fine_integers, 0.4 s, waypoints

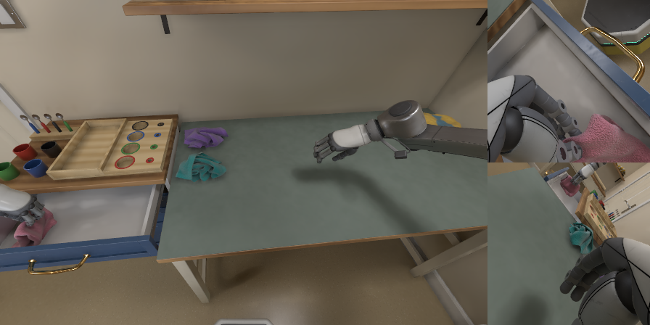R 627 -285 901, 29 15 -95, -7 99 13, 42, tips 14 21 134, 25 80 135, 7 80 135, -11 80 131. L 454 692 798, 7 31 -95, -5 95 31, 0, tips 18 -46 133, 27 -62 136, 6 -60 135, -11 -55 131. Base. Head 0 46. Camera 136 1 1392, 69 0 -72, 0 -100 0
62739,-28518,90133,-739,28344,2060,4193,1381,2145,13378,2498,7960,13540,655,7956,13540,-1146,8005,13136,45393,69217,79779,-624,30244,4812,0,1785,-4580,13308,2666,-6173,13573,582,-6035,13517,-1137,-5499,13136,0,0,0,12,8010

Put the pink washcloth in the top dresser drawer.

62726,-28526,90140,-736,28346,2085,4187,1412,2130,13380,2493,7929,13536,658,7951,13543,-1149,7995,13136,45673,67401,77667,-565,30161,5783,0,2184,-7971,11407,2145,-3933,12481,571,-4828,12915,-1139,-5555,13137,9,1,6,16,8004
